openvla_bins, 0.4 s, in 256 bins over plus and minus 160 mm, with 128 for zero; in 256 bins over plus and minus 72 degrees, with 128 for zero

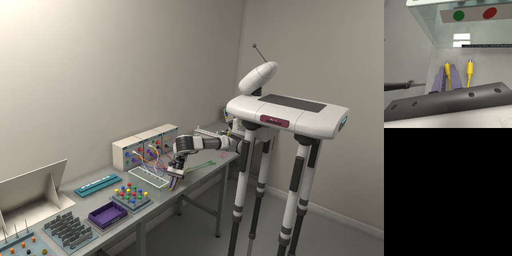R -130 371 1696, -30 91 -30, -92 -19 36, 12. Base. Camera 966, 6 -93 -35

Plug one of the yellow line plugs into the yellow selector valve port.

128 128 128 128 128 128 0 128 128 128
